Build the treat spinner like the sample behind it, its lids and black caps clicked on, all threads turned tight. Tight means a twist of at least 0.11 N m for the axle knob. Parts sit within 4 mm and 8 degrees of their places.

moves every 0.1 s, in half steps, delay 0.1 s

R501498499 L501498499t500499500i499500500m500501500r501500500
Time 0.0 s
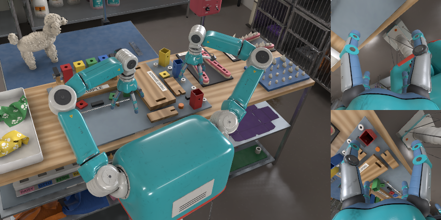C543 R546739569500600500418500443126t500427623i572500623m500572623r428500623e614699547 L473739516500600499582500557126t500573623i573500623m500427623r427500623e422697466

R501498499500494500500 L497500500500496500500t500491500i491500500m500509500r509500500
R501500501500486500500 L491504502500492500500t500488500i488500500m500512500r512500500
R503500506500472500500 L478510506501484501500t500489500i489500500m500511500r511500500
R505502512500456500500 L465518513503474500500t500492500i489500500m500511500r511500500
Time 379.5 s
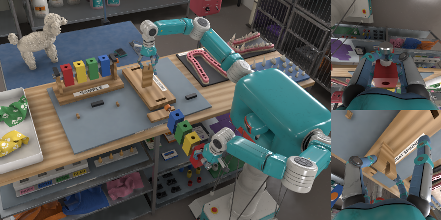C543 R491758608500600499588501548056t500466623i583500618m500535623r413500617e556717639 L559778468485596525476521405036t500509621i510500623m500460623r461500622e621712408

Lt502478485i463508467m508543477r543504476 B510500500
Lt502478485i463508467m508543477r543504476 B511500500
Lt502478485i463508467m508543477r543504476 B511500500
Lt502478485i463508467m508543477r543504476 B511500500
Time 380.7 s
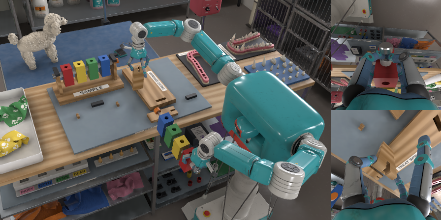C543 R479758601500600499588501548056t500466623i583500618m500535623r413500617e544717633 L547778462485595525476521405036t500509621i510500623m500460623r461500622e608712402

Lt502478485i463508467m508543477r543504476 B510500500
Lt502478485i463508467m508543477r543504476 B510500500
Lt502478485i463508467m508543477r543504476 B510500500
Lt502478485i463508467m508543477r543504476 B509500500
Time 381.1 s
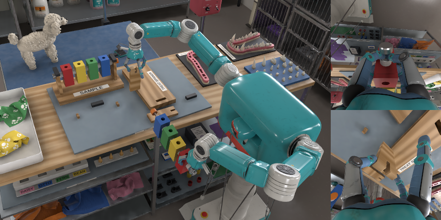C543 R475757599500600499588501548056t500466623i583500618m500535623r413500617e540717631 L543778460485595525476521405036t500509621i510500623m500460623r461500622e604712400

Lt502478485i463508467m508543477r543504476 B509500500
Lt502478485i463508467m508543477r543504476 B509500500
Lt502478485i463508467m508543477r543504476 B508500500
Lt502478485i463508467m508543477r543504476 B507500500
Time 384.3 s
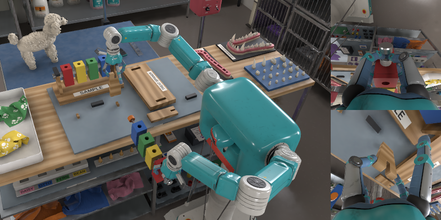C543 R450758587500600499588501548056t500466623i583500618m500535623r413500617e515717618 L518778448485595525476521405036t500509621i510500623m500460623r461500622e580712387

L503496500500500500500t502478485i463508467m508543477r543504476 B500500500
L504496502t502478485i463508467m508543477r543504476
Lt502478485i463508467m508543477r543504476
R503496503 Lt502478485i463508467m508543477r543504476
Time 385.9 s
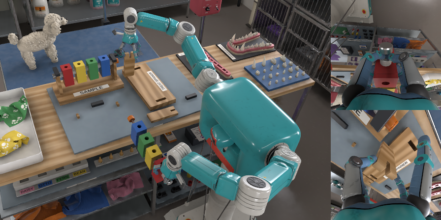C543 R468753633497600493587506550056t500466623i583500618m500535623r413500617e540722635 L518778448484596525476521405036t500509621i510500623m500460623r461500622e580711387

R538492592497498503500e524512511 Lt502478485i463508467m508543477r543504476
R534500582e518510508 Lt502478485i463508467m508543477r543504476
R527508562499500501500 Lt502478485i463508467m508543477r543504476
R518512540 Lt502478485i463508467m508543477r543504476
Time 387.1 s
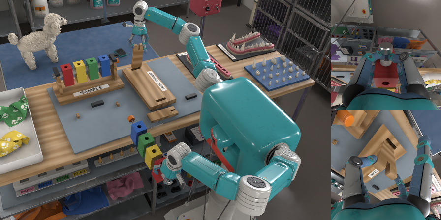C543 R476757654496600492586508550056t500466623i583500618m500535623r413500617e545724637 L518778448484596525476521405036t500509621i510500623m500460623r461500622e580711387

R507508496514498509500t500518494i499500500m500475491r500500499 Lt502478485i463508467m508543477r543504476
R510510496518500511500t500518494m500475491r501500500 Lt502478485i463508467m508543477r543504476
R507510496516500512500t500518494i496500502m500475491 Lt502478485i463508467m508543477r543504476
R504506496510500508500i495500503r499500499 Lt502478485i463508467m508543477r543504476
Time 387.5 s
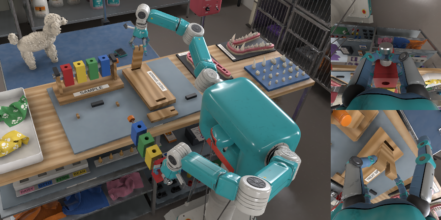C543 R477759653489599502585508552054t500467623i582500619m500534623r417500619e551726639 L518778448484596525476521405036t500509621i510500623m500460623r461500622e580711387

Ri495500503 Lt502478485i463508467m508543477r543504476
Lt502478485i463508467m508543477r543504476
Lt502478485i463508467m508543477r543504476
R501498501501500501500 Lt502478485i463508467m508543477r543504476
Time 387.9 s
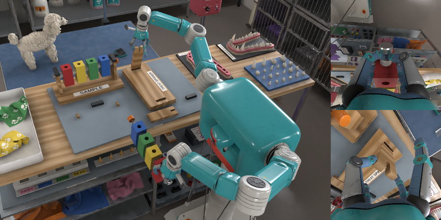C543 R477760653487599504585509552054t500467623i577500622m500534623r419500620e553726639 L518778448484596525476521405036t500509621i510500623m500460623r461500622e580711387

R501500499507500502500 Lt502478485i463508467m508543477r543504476
R501502499513502502500 Lt502478485i463508467m508543477r543504476
R501502499511502503500 Lt502478485i463508467m508543477r543504476
R501504499 Lt502478485i463508467m508543477r543504476
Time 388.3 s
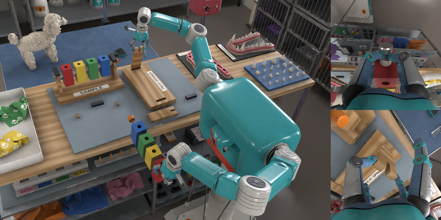C543 R477761652485598511585507552054t500467623i577500622m500534623r419500620e555726639 L518778448484596525476521405036t500509621i510500623m500460623r461500622e580711387

R503504500 Lt502478485i463508467m508543477r543504476
R503502500 Lt502478485i463508467m508543477r543504476
R501502501 Lt502478485i463508467m508543477r543504476
R501502501 Lt502478485i463508467m508543477r543504476
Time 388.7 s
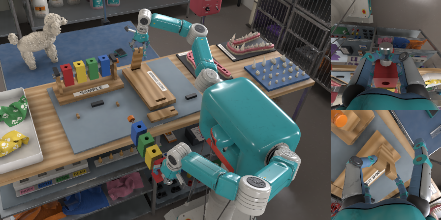C543 R477762652485598512585507552054t500467623i577500622m500534623r419500620e555726640 L518778448484596525476521405036t500509621i510500623m500460623r461500622e580711387

R501502501 Lt502478485i463508467m508543477r543504476
R503502500 Lt502478485i463508467m508543477r543504476
R503498500 Lt502478485i463508467m508543477r543504476
L501498501500500500500t502478485i463508467m508543477r543504476
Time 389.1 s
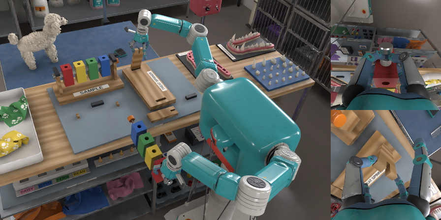C543 R477763652485598511585507552054t500467623i577500622m500534623r419500620e556726640 L518778448484596525476521405036t500509621i510500623m500460623r461500622e580711387

R501496501 Lt502478485i463508467m508543477r543503476
L501494501t502478485i463508467m508543477r543504476
Lt502478485i463508467m508543477r543503476
Lt502478485i463508467m508543477r543503476
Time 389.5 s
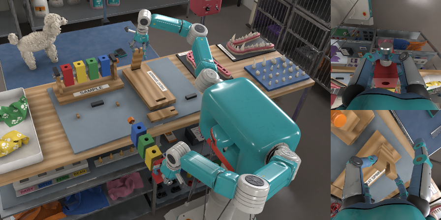C543 R477763652485598511585507552054t500467623i577500622m500534623r419500620e556726640 L518779448486596523476519405036t500509621i510500623m500460623r461500622e579711388

Lt502478485i463508467m508543477r543503476
Lt502478485i463508467m508543477r543503476
R503496500 Lt502478485i463508467m508543477r543503476
R506496500 Lt502478485i463508467m508543477r543503476
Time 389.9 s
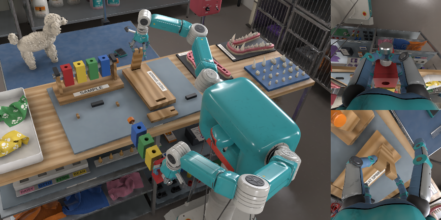C543 R477763652485598511585507552054t500467623i577500622m500534623r419500620e556726640 L518779448486596523476519405036t500509621i510500623m500460623r461500622e579711388

R502498509493500495500 Lt502478485i463508467m508543477r543503476
R492498524483500491500 Lt502478485i463508467m508543477r543503476
R483500532479500489500 Lt502478485i463508467m508543477r543503476
R483504532479500489500 Lt502478485i463508467m508543477r543503476
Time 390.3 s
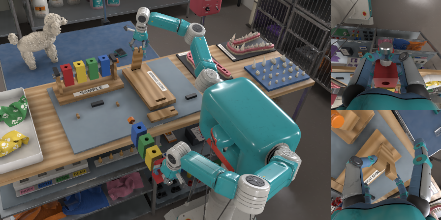C543 R475762656491600502586507551054t500466623i577500622m500534622r419500620e549725638 L519779448486596523476519405036t500509621i510500623m500460623r461500622e579711388

R487508525485500489500 Lt502478485i463508467m508543477r543503476
R491514514 Lt502478485i463508467m508543477r543503476
R490520504503500494500 Lt502478485i463508467m508543477r543503476
R489526499506500489500 Lt502478485i463508467m508543477r543503476
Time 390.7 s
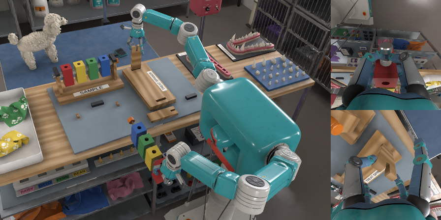C543 R472763658496600496586506551054t500465623i577500622m500533621r419500620e541723636 L519779447486596523476519405036t500509621i510500623m500460623r461500622e579711388

R492528500506500489500m500478494 Lt502478485i463508467m508543477r543503476
R493524498 Lt502478485i463508467m508543477r543503476
R497516500t500519494m500476493 Lt502478485i463508467m508543477r543503476
R500510500 Lt502478485i463508467m508543477r543503476
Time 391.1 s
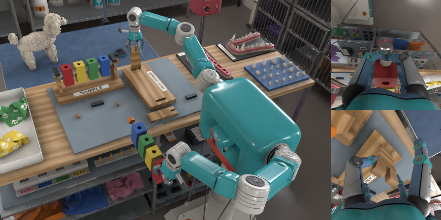C543 R471767658501600498586500551054t500467622i577500622m500535622r419500620e538723634 L519779447486596523476519405036t500509621i510500623m500460623r461500622e579711388

Lt502478485i463508467m508543477r543503476
Lt502478485i463508467m508543477r543503476
Lt502478485i463508467m508543477r543503476
R499506501 L499492501507500505500t502478485i463508467m508543477r543503476
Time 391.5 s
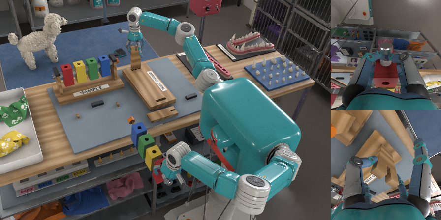C543 R471767658501600498586500551054t500468622i577500622m500535623r419500620e538723635 L519779447486596523476519405036t500509621i510500623m500460623r461500622e579711388

R499502501 L499490501508500506500t502478485i463508467m508543477r543503476
R500492500503500500500 L500492503508500506500t502478485i463508467m508543477r543503476
R502480496504500502500 L501494501t502478485i463508467m508543477r543503476
R505472487511500503500t500517494m500473490 Lt502478485i463508467m508543477r543503476
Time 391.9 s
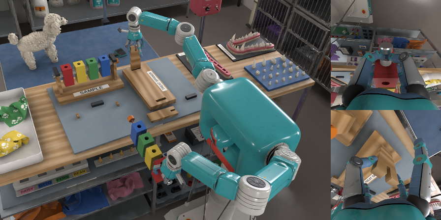C543 R470765657501600500586499551054t500468623i577500622m500535623r419500620e539723635 L518778448484596525476521405036t500509621i510500623m500460623r461500622e580711387

R508472479520502504500 Lt502478485i463508467m508543477r543503476
R508484476522502504500 L503492500t502478485i463508467m508543477r543503476
R507498480520500504500 Lt502478485i463508467m508543477r543503476
R505506487513500502500 Lt502478485i463508467m508543477r543503476
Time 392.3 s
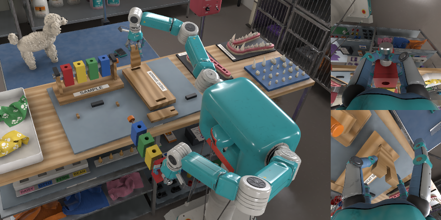C543 R472762653498599515586494550054t500467623i577500622m500535623r419500620e544723636 L518778448484596525476521405036t500509621i510500623m500460623r461500622e580711387

R505508493 Lt502478485i463508467m508543477r543503476
R503506497 Lt502478485i463508467m508543477r543503476
Lt502478485i463508467m508543477r543503476
Lt502478485i463508467m508543477r543503476
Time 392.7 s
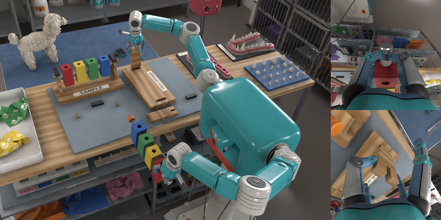C543 R472764652498599517587494550054t500467623i577500622m500535623r419500620e545723637 L518778448484596525476520405036t500509621i510500623m500460623r461500622e580711387

Lt502478485i463508467m508543477r543503476
Lt502478485i463508467m508543477r543503476
R503498500503500503500 Lt502478485i463508467m508543477r543503476
R506498497506500503500 Lt502478485i463508467m508543477r543503476
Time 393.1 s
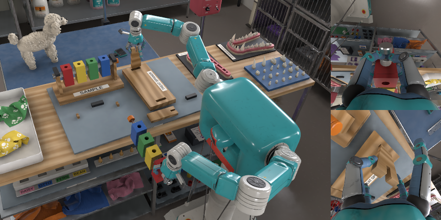C543 R472764652497598518587494550054t500467623i577500622m500535623r419500620e546723637 L518778448484596525476520405036t500509621i510500623m500460623r461500622e580711387

R506496495507500505500e510506505 Lt502478485i463508467m508543477r543503476
R506496495507498505500e511512506 Lt502478485i463508467m508543477r543503476
R504498496e508506503 Lt502478485i463508467m508543477r543503476
R504498499503500500500 Lt502478485i463508467m508543477r543503476
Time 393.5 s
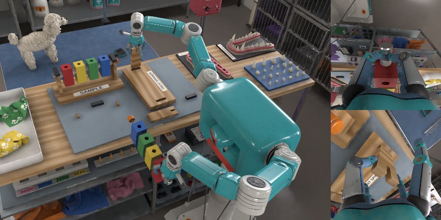C543 R473764651494597522586494550054t500467623i577500622m500535623r419500620e548725638 L518778448484596525476520405036t500509621i510500623m500460623r461500622e580711387

Lt502478485i463508467m508543477r543503476
Lt502478485i463508467m508543477r543503476
Lt502478485i463508467m508543477r543503476
R503500500 Lt502478485i463508467m508543477r543503476
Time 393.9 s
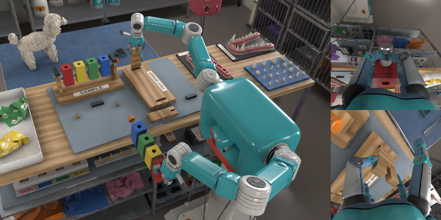C543 R473764651494597523586493550054t500467623i577500622m500535623r419500620e548724638 L518778448484596525476520405036t500509621i510500623m500460623r461500622e580711387

R501502499 Lt502478485i463508467m508543477r543503476
R500504500 Lt502478485i463508467m508543477r543503476
R501504501 Lt502478485i463508467m508543477r543503476
R501504501 Lt502478485i463508467m508543477r543503476
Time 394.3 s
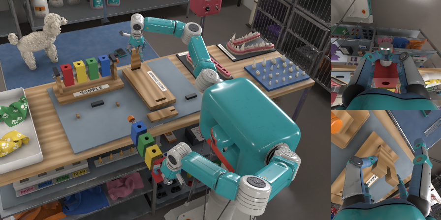C543 R473765651495597523586493550054t500467623i577500622m500535623r419500620e548724638 L518778448484596525476520405036t500509621i510500623m500460623r461500622e580711387

R503502500 Lt502478485i463508467m508543477r543503476
R503502500 Lt502478485i463508467m508543477r543503476
R503502500 Lt502478485i463508467m508543477r543503476
R503502500 Lt502478485i463508467m508543477r543503476
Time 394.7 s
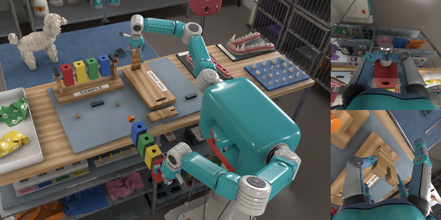C543 R473767651494597523586493550054t500467623i577500622m500535623r419500620e548724638 L518778448484596525476520405036t500509621i510500623m500460623r461500622e580711387

R501502501 Lt502478485i463508467m508543477r543503476
R501498501 L501498501500500500500t502478485i463508467m508543477r543503476
R501496501 L501498501t502478485i463508467m508543477r543503476
Lt502478485i463508467m508543477r543503476
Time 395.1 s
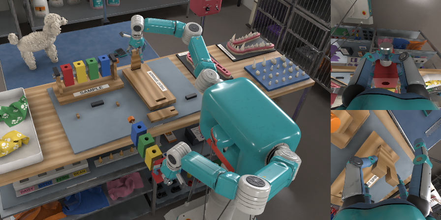C543 R473767651494597523586493550054t500468623i577500622m500535623r419500620e548724638 L518779448486596523476519405036t500509621i510500623m500460623r461500622e579711388

Lt502478485i463508467m508543477r543503476
Lt502478485i463508467m508543477r543503476
Lt502478485i463508467m508543477r543503476
Lt502478485i463508467m508543477r543503476
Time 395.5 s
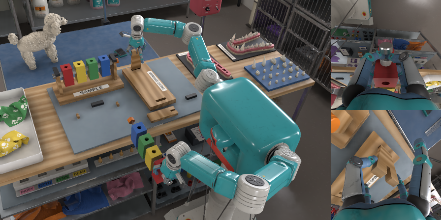C543 R473767651494597523586493550054t500467623i577500622m500535623r419500620e548724638 L518779448485596523476519405036t500509621i510500623m500460623r461500622e579711388

R502498496 Lt502478485i463508467m508543477r543503476
R503498492500502500500 Lt502478485i463508467m508543477r543503476
R502498490 Lt502478485i463508467m508543477r543503476
R499496493 Lt502478485i463508467m508543477r543503476
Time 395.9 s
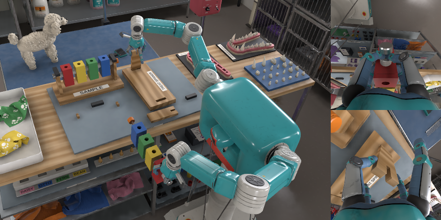C543 R473767650495597523587493549054t500467623i577500622m500535623r419500620e548724638 L518779448485596523476519405036t500509621i510500623m500460623r461500622e579711388

R496496504492500497500 Lt502478485i463508467m508543477r543503476
R491498519483500491500 Lt502478485i463508467m508543477r543503476
R485500528479500489500 Lt502478485i463508467m508543477r543503476
R483504529478498488500 Lt502478485i463508467m508543477r543503476
